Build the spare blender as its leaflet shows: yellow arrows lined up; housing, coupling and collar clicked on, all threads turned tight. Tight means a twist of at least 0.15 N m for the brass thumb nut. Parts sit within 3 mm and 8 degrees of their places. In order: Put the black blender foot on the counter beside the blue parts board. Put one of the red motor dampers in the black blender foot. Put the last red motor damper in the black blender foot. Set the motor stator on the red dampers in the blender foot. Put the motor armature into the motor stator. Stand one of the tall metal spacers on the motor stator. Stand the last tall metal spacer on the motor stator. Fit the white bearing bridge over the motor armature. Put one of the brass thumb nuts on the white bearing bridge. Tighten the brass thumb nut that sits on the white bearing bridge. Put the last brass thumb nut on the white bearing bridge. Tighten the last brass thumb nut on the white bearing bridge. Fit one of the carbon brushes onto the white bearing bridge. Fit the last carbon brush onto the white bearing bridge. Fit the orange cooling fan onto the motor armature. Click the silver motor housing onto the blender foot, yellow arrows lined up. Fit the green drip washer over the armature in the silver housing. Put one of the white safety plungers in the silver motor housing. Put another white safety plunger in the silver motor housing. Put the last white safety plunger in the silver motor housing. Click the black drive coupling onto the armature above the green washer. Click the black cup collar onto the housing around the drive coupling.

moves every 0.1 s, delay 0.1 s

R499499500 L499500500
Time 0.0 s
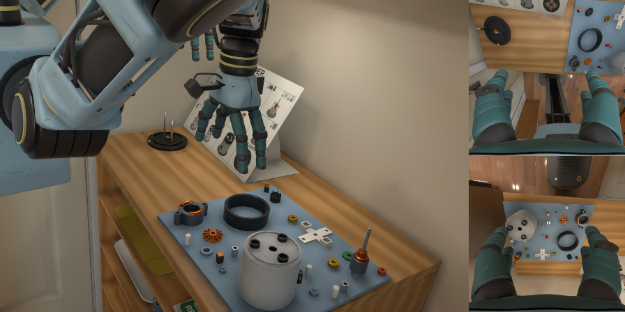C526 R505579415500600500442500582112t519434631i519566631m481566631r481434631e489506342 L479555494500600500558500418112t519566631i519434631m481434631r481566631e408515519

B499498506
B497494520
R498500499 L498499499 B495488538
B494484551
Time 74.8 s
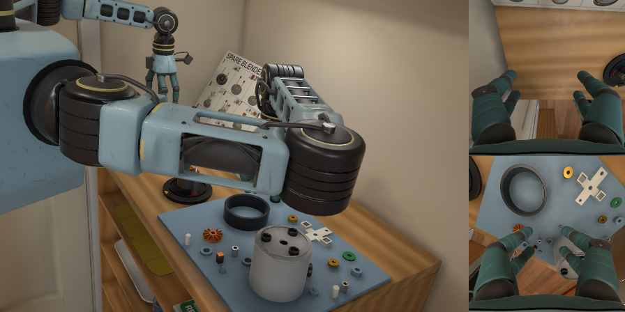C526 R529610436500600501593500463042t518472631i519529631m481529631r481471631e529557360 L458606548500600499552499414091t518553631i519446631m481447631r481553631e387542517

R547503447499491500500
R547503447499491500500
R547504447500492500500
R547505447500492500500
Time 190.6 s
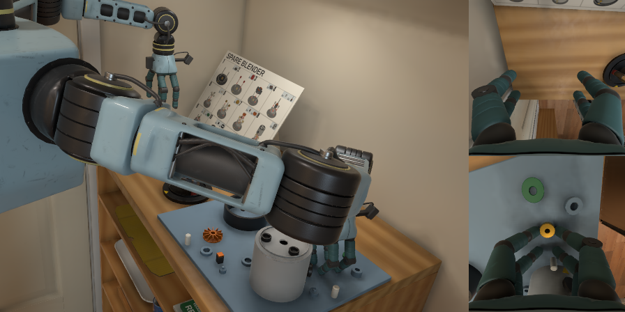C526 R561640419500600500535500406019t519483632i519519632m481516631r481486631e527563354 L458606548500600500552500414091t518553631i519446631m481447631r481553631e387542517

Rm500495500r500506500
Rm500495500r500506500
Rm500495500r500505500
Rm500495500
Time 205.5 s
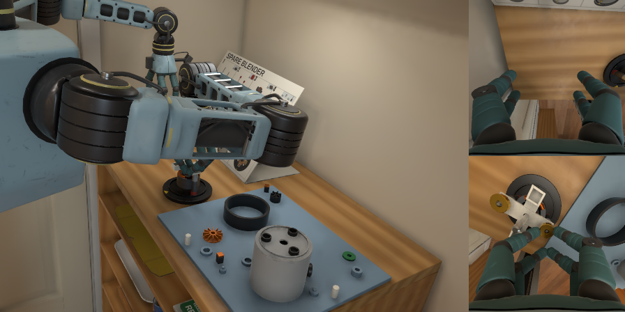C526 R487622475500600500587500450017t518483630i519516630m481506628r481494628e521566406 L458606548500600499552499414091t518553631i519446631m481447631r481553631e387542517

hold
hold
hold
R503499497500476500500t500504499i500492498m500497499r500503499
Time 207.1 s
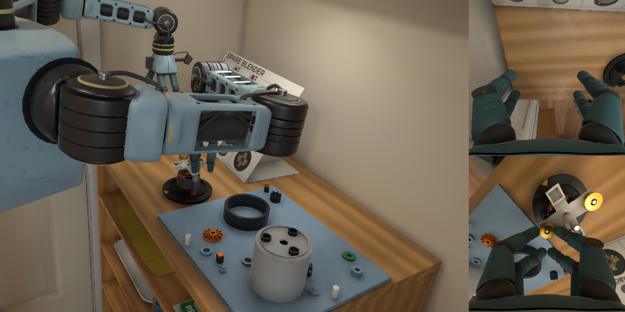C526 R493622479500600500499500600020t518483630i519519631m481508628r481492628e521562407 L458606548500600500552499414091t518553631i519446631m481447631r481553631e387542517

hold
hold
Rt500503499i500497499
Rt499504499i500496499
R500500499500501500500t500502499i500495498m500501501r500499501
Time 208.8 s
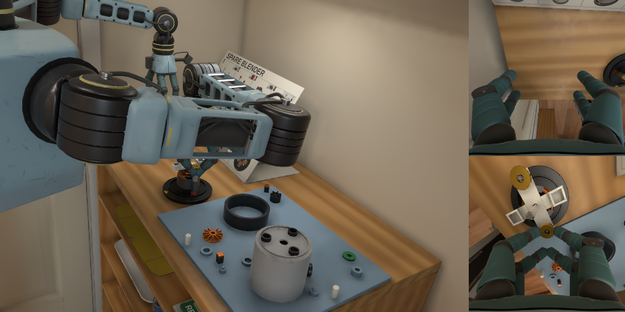C526 R488622474500600500599500489017t518484630i519517630m481506628r481494628e522566405 L458606548500600499552499414091t518553631i519446631m481447631r481553631e387542517

R493500501500542500500
hold
hold
hold
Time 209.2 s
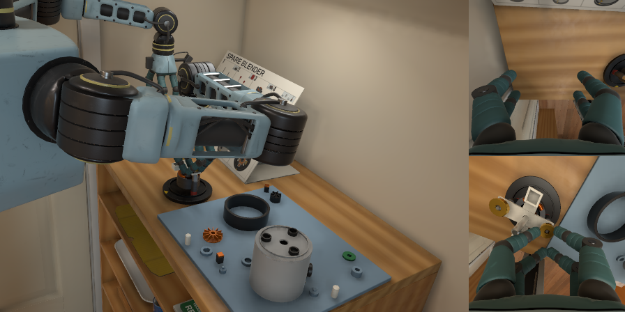C526 R486622475500600500584500446017t518484630i519517631m481506628r481494628e521566406 L458606548500600499551499414091t518553631i519446631m481447631r481553631e387542517

hold
R503499496500476500500t500507498i500489496m500494498r500506498
R507499495500451500500t500502499i500496499m500498499r500502499
R510499495500432500500t500499500i500501500m500501500r500499500
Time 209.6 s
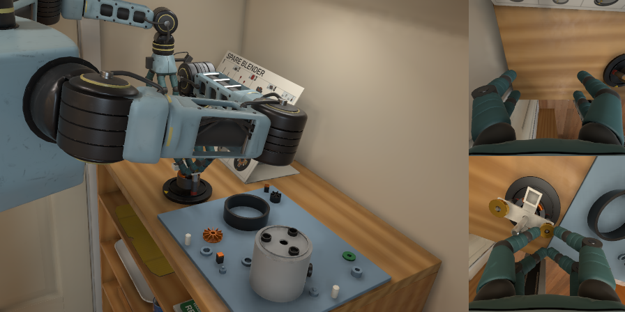C526 R487622474500600500590500455017t518484630i519517631m481506628r481494628e522566406 L458606548500600499552499414091t518553631i519446631m481447631r481553631e387542517

R512500497500425500500t500498500i500502500m500502500r500498500
R512500500500423500500
R512499503500422500500
R511499506500422500500
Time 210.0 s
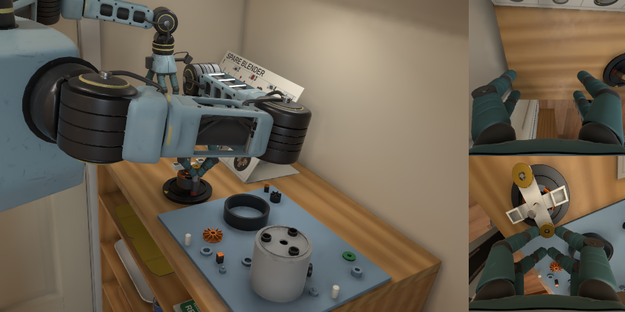C526 R491622474500600500593500536022t518481630i519519631m481508628r481492628e523564404 L458606548500600500552499414091t518553631i519446631m481447631r481553631e387542517

R509499508500421500500i500498500
R506499509500421500500
R504499510500425500500
R502499507500446500500i500499500
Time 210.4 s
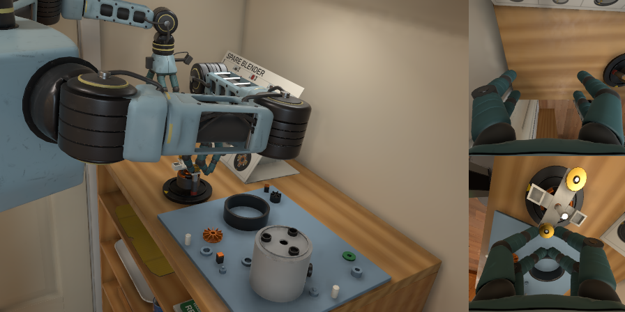C526 R493622477500600500542500591021t518481630i519518631m481508628r481492628e522563405 L458606548500600500552499414091t518553631i519446631m481447631r481553631e387542517

R500500503500470500500
R500500500500488500500
hold
Rt500502500i500499499
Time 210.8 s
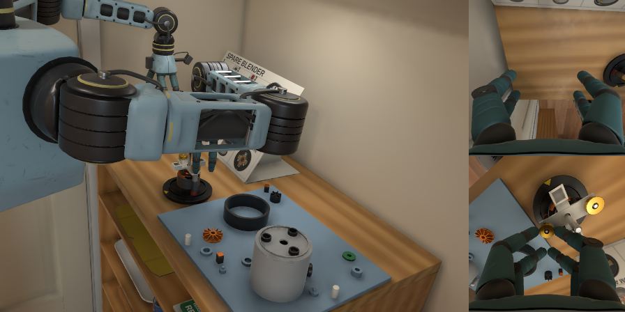C526 R494622479500600500496500600021t518481630i519518631m481508628r481492628e521562407 L458606548500600499552499414091t518553631i519446631m481447631r481553631e387542517

hold
hold
R499499499500502500500i500497500m500503502r500497502
R499499498500508500500t500504499i500491498m500497500r500503500
R499499495500527500500t500508497i500485495m500491497r500509497
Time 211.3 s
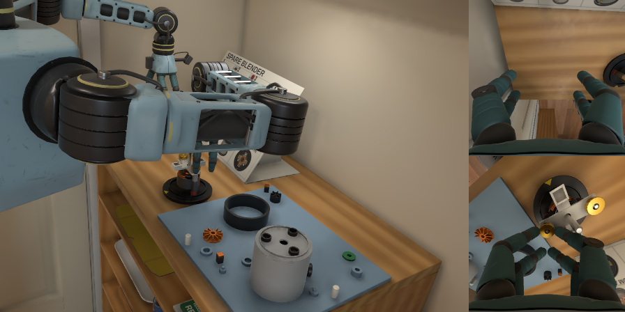C526 R494622479500600500498500600019t518482631i519518631m481509629r481491629e521562407 L458606548500600499552499414091t518553631i519446631m481447631r481553631e387542517

R497500491500549500500t500509496i500485494m500489495r500511495
R495500488500566500500t500511496i500485494m500490495r500510495
R493500488500573500500
R491499490500576500500t500510497i500485494m500491496r500509496
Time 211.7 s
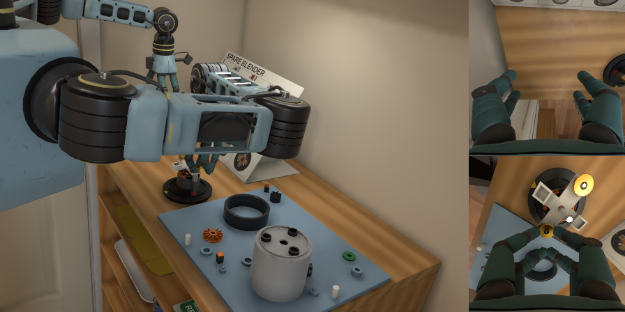C526 R493622476500600500557500582017t518484630i519517630m481506628r481494628e522563405 L458606548500600499551499414091t518553631i519446631m481447631r481553631e387542517

R489499492500577500500i500484494
R488500494500577500500
R487500497500577499500
R487500500500577500500
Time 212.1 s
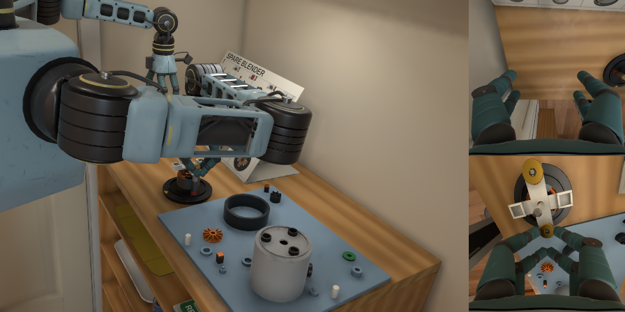C526 R489622474500600500599500511017t518484630i519517631m481506628r481494628e522565405 L458606548500600499552499414091t518553631i519446631m481447631r481553631e387542517

R488499502500573500500t500508497i500485494m500492496r500508496
R492500502500553500500i500486495m500492497r500507497
R495500501500530500500m500493497
hold
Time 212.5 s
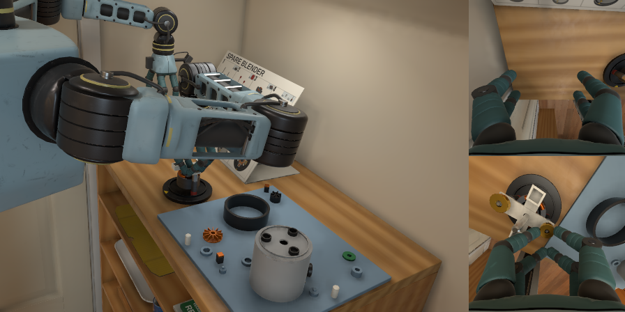C526 R486622475500600500587500450017t518484630i519517631m481506629r481494628e521566406 L458606548500600499552499414091t518553631i519446631m481447631r481553631e387542517

R499499499
hold
Rt501507498i500487495r500507497
R502499497500487500500t500504499i500493498m500497499r500503499
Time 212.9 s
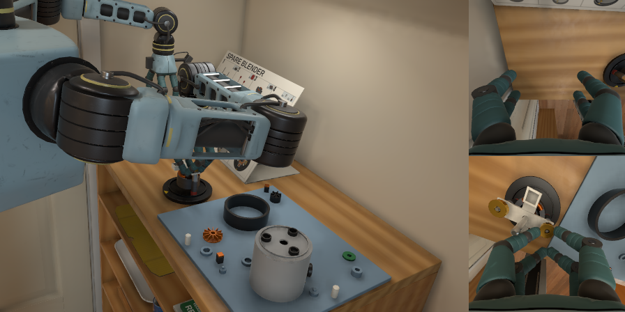C526 R486622475500600500584500445017t518484630i519517631m481506629r481494629e521567406 L458606548500600499552499414091t518553631i519446631m481447631r481553631e387542517

R505500496500464500500t499500500i500499500m500501500r500501500
R509500496500442500500t500498500i500502500m500502500r500498500
R511500497500429500500t500498500i500503500m500502500r500498500
R512500499500424500500
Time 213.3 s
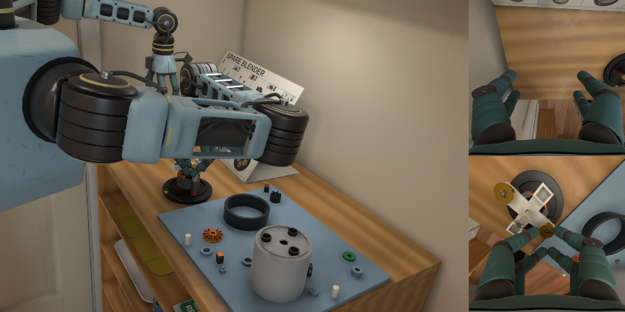C526 R489622474500600500600500493021t518481631i519519631m481508629r481493629e522565405 L457606548500600499552499414091t518553631i519446631m481447631r481553631e387542517

R512499501500422500500
R511499504500422500500i500499500r500499500
R509499506500422500500t500501500i500498500m500506501r500493501
R508500508500422500500
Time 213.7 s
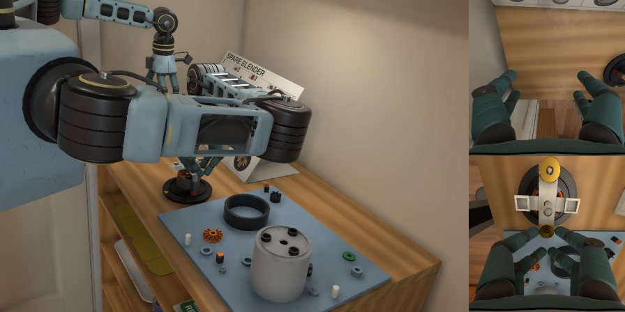C526 R492622475500600500577500564023t518481631i519520631m481509629r481491629e522564405 L458606548500600500552499414091t518553631i519446631m481447631r481553631e387542517

R506499510500421500500
R503499509500434500500
R501499506500458500500
R500499502500480500500
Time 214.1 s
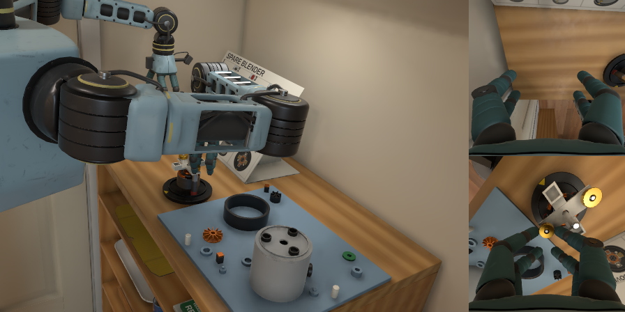C526 R494622478500600500506500600021t518481631i519519631m481514630r481485630e522563407 L458606548500600500552499414091t518553631i519446631m481447631r481553631e387542517

hold
hold
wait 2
R499500498500502500500t500504500i500497500m500501501r500500501
R499500497500508500500t500503499i500494498m500496499r500504499
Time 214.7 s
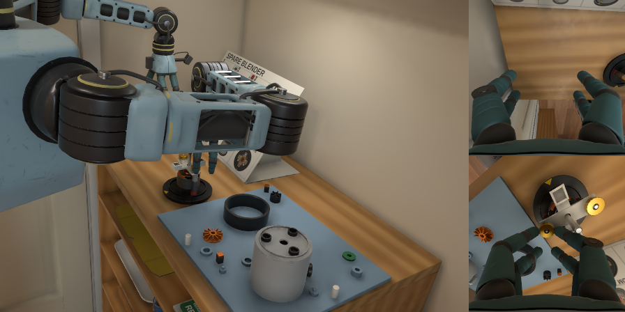C526 R494622479500600500495500600021t518481631i519519631m481515630r481485630e521562407 L458606548500600499552499414091t518553631i519446631m481447631r481553631e387542517

R499500494500528500500t500507498i500488496m500490497r500510497
R498500491500549500500t500509496i500483493m500486494r500514494
R495500489500566500500i500484494
R493499489500573500500t500510497i500483494m500492497r500508497
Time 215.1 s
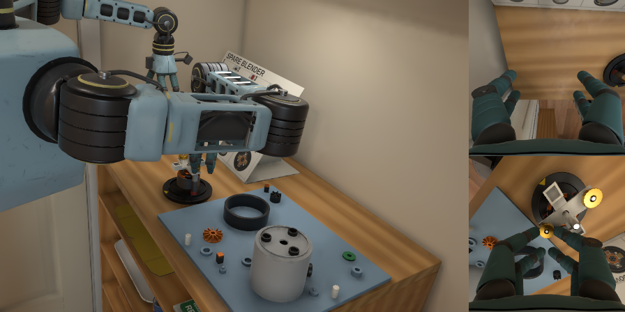C526 R494622478500600500520500598017t518483630i519517631m481507628r481493628e522563406 L458606548500600499552499414091t518553631i519446631m481447631r481553631e387542517

R491499490501576500500
R489500492500577500500
R488500494500577500500
R487500497500577500500
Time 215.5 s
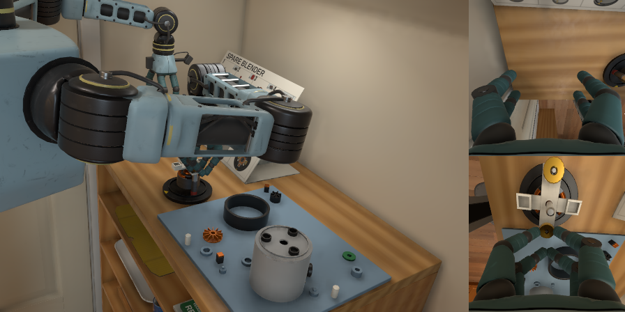C526 R491622475500600500586500551016t518484630i519516631m481506628r481494628e523564404 L458606548500600499552499414091t518553631i519446631m481447631r481553631e387542517

R487500500500577500500t501509497i500485494m500494497r500505497
R488500502500573500500t501508497m500495498r500505498
R492500502500553500500i500486495m500496498r500504498
R495500501500530500500e498499505
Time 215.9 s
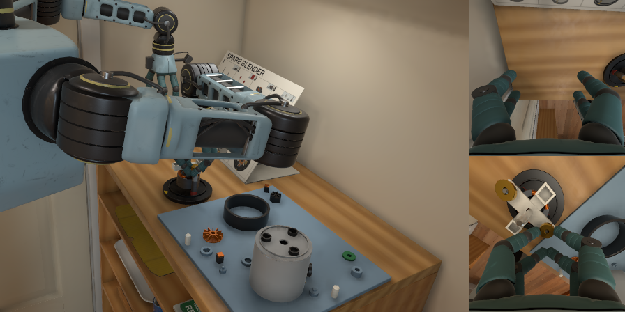C526 R487622474500600500595500469017t519484630i519516631m481506628r481494628e522566405 L458606548500600500552499414091t518553631i519446631m481447631r481553631e387542517

hold
hold
Rm500495498
hold
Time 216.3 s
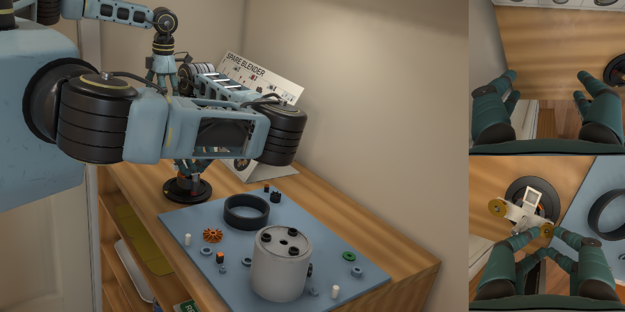C526 R486622475500600500584500445017t519484630i519517631m481506628r481494628e521566406 L458606548500600499552499414091t518553631i519446631m481447631r481553631e387542517

hold
R504500497500476500500t500504499i500493498m500498499r500502499
R508500496500451500500t499500500i500499500m500501500r500501500
R511500496500432500500t500498500i500502500m500502500r500498500
R512500498500425500500t500498500i500502500m500502500r500498500
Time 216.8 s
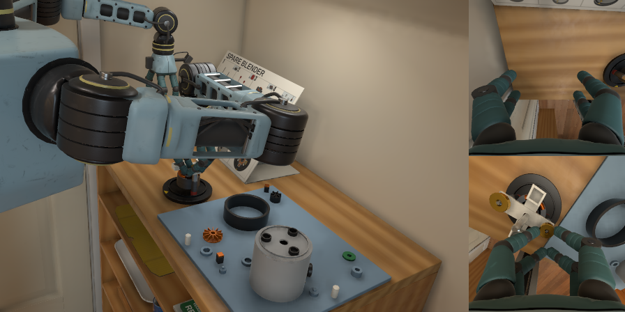C526 R487622474500600500593500464018t519483631i519517631m481507628r481493628e522566406 L457606548500600500552499414091t518553631i519446631m481447631r481553631e387542517

R512499501500423500500r500498500
R511499503500422500500m500501500
R510499505500422500500
R508499507500422500500
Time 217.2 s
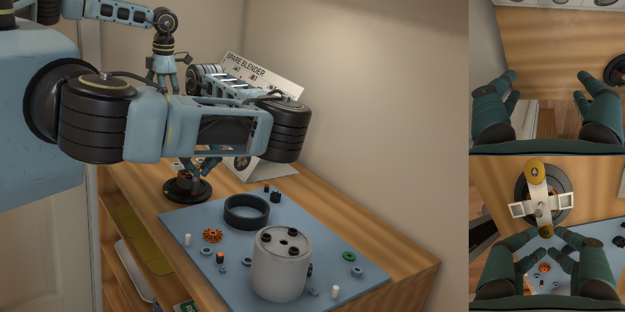C526 R491622475500600500589500546022t519481631i519519631m481509628r481491628e522564405 L458606548500600499552499414091t518553631i519446631m481447631r481553631e387542517

R507499509500422500500
R504499510500425500500m500502500r500498500
R502500507500446500500t500501500m500506501r500495501
R501500504500469500500r500495501
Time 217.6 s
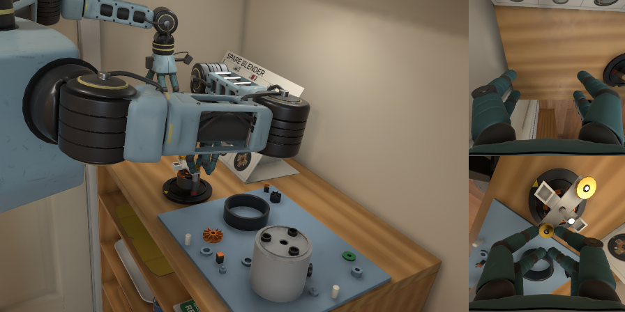C526 R494622478500600500522500598022t519481631i519519631m481509628r481491628e522562406 L458606548500600500552499414091t518553631i519446631m481447631r481553631e387542517

hold
Rt500501500
R499499499
hold
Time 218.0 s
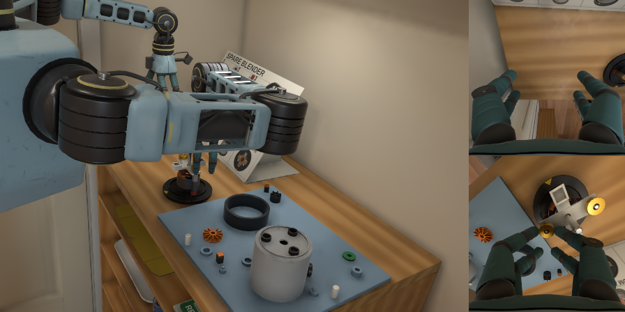C526 R494622479500600500495500600021t519481631i519519631m481514629r481486629e521562407 L458606548500600500551499414091t518553631i519446631m481447631r481553631e387542517

R499499499500501500500i500497499m500502501r500498501
R499499498500503500500t500505499i500491498m500497500r500504500
R499499496500517500500t500508497i500486495m500491497r500509497
R499500492500539500500t500510496i500484494m500487495r500513495
R497500489500559500500
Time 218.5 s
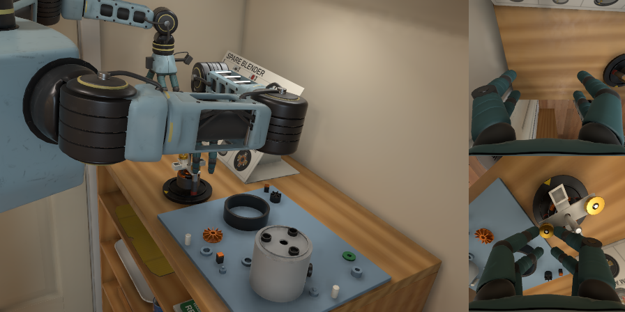C526 R494622478500600500505500600017t519483631i519516631m481510628r481491628e522562407 L458606548500600499552499414091t518553631i519446631m481447631r481553631e387542517

R495499488500570500500t500511497i500484494m500493498r500507498
R492499489500575500500t500510497
R490499491500577500500r500505498
R489499493500577500500
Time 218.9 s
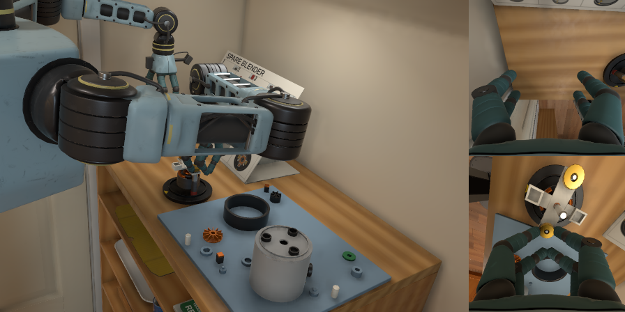C526 R493622476500600500565500576017t519484630i519516631m481507627r481494627e522563405 L458606548500600499552499414091t518553631i519446631m481447631r481553631e387542517

R488499496500577500500
R487499498500577500500
R487499501500577499500
R490499502500565499500
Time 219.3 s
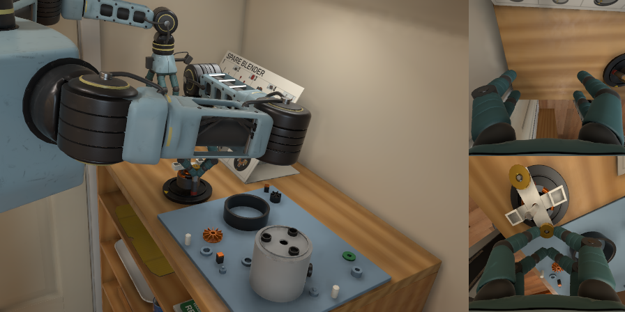C526 R488622474500600500599500489017t518484631i519516631m481506628r481494627e522566405 L458606548500600500552499414091t518553631i519446631m481447631r481553631e387542517

R493500502500542500500
hold
hold
hold
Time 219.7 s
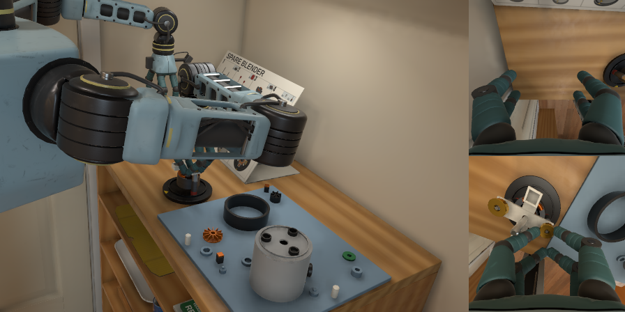C526 R486622475500600500584500446017t519484630i519516631m481506628r481494627e521567406 L458606548500600499551499414091t518553631i519446631m481447631r481553631e387542517

hold
R503499497500475500500t500507497i500488495m500496498r500504498
R507499496500451500500t500502499i500496498m500499499r500501499
R510499496501432500500t500499500i500501500m500501500r500499500
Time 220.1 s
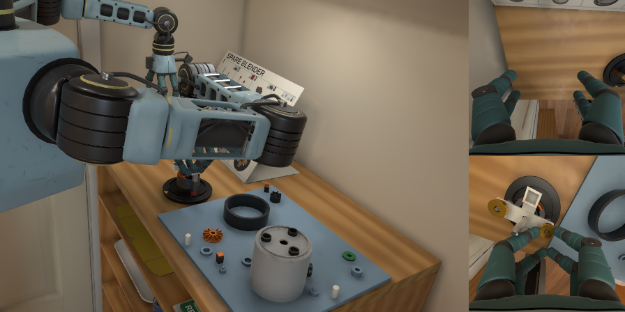C526 R486622475500600500586500449017t519484630i519516631m481506628r481494627e521567406 L458606548500600500552499414091t518553631i519446631m481447631r481553631e387542517

R512499497501425500500t500498500i500502500m500502500r500498500
R512499500500422500500t500498500m500502500r500498500
R512499503500422500500
R510500505500422500500
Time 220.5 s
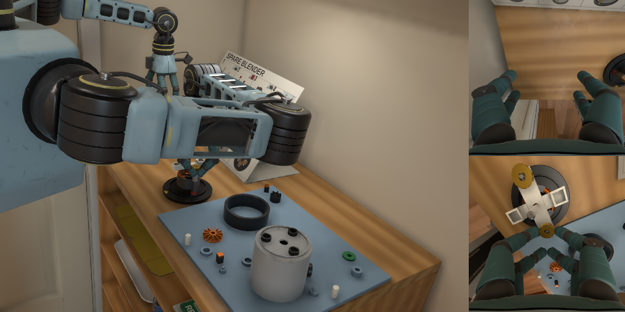C526 R490622474500600500597500526022t519481631i519519631m481508628r481492628e522565404 L458606548500600499552499414091t518553631i519446631m481447631r481553631e387542517

R508500507500422500500
R506500509500421500500
R504499510500425500500t500501500m500502500r500498500
R502499508500446500500m500506502r500494502
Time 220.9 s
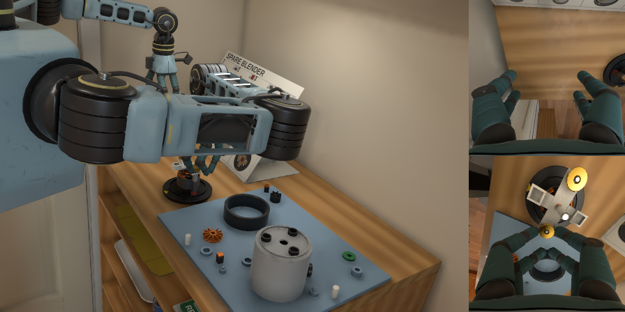C526 R493622477500600500532500595022t519481630i519519631m481509628r481491628e522563406 L458606548500600500552499414091t518553631i519446631m481447631r481553631e387542517

R501499504500470500500m500506502r500494502
hold
hold
hold
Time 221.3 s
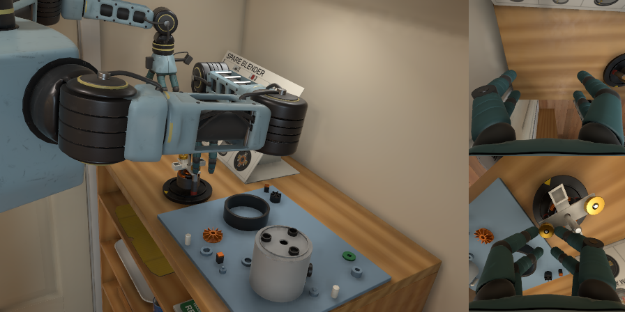C526 R494622479500600500496500600022t519481631i519519631m481515629r481486629e521562407 L458606548500600500551499414091t518553631i519446631m481447631r481553631e387542517

hold
R499500498500502500500i500498500m500501501r500498501
R499500497500507500500t500504499i500493498m500496499r500504499
R499500494501527500500t500508498i500487496m500490497r500510497
R498500491501549500500t500510497i500484494m500486495r500514495
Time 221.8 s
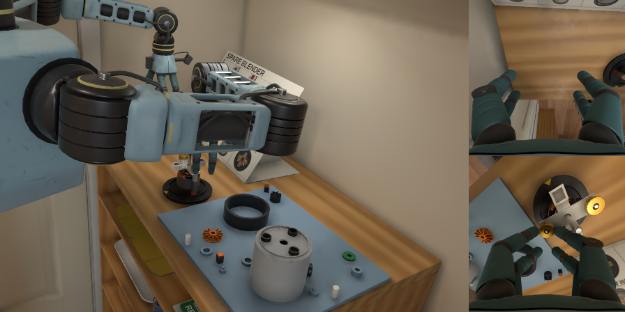C526 R494622479500600500498500600020t519482630i519518631m481515630r481485630e521563407 L458606548500600499552499414091t518553631i519446631m481447631r481553631e387542517

R496499489500566500500
R493499488500573500500t500510497i500484494m500492497r500507497
R491499490500576500500
R489500492500577500500
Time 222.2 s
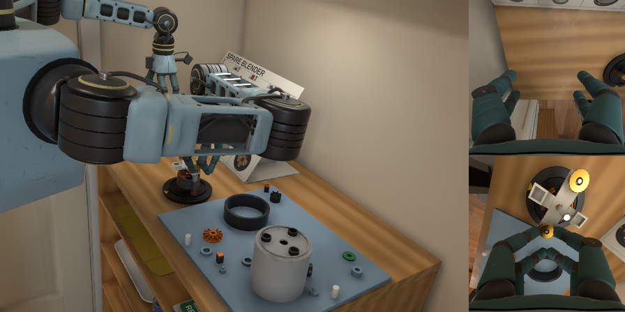C526 R493622476500600500565500576017t518483630i519516631m481506627r481494627e523564405 L458606548500600499552499414091t518553631i519446631m481447631r481553631e387542517

R488500494500577500500
R487500497500577500500e498503503
R487499499500577500500
R488500502500573500500
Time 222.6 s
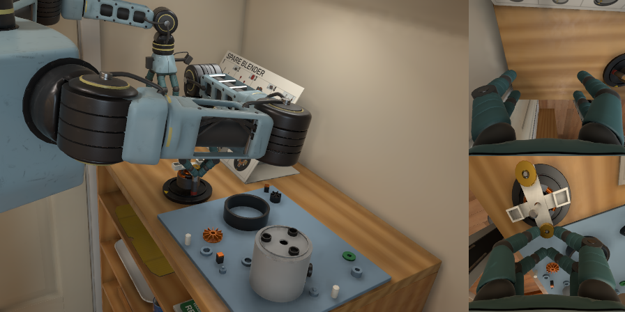C526 R489622474500600500599500511017t518484630i519517631m481506627r481494627e522565404 L458606548500600500552499414091t518553631i519446631m481447631r481553631e387542517

R492499502500553500500
R495500501500530500500
hold
hold
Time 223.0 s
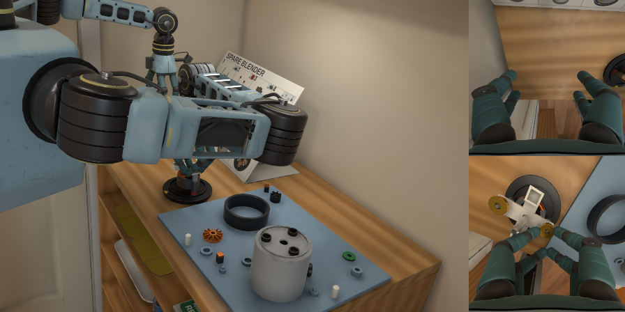C526 R486622475500600500586500448017t518484630i519517631m481506627r481494627e521566406 L458606548500600499552499414091t518553631i519446631m481447631r481553631e387542517

hold
hold
R503499497500476500500t500505498i500492497m500497499r500503499
R507499496500451500500t500499500i500499500m500501500r500501500
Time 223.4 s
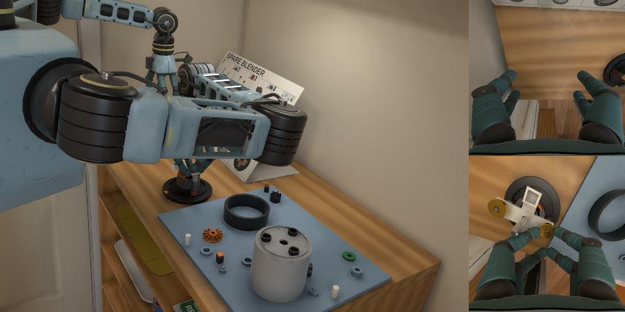C526 R486622475500600500584500446017t518484630i519517631m481506627r481494627e521566406 L458606548500600499552499414091t518553631i519446631m481447631r481553631e387542517

R511499496500432500500t500498500i500502500m500502500r500498500
R512500498500425500500t500498500i500502500
R512500500500423500500
R511499503500422500500
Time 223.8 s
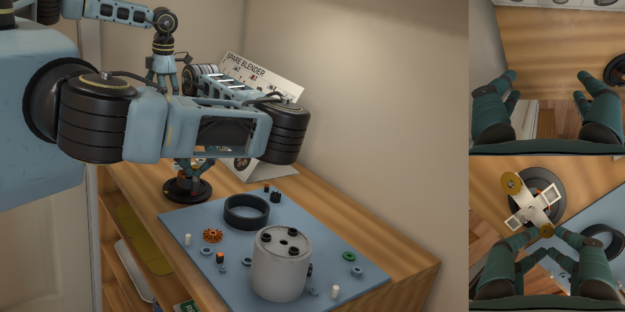C526 R489622474500600500600500505021t518481631i519519631m481508628r481492628e522565405 L458606548500600500552499414091t518553631i519446631m481447631r481553631e387542517

R510499505500422500500i500499500
R509499507500422500500
R507499509500422500500
R504499510500426500500
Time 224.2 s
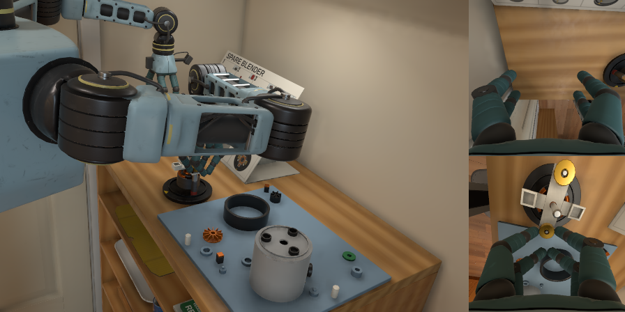C526 R493622476500600500552500586022t518481630i519519631m481508628r481492627e522563406 L458606548500600500552499414091t518553631i519446631m481447631r481553631e387542517

R502499507500446500500t500501500
R500500504500469500500
hold
hold
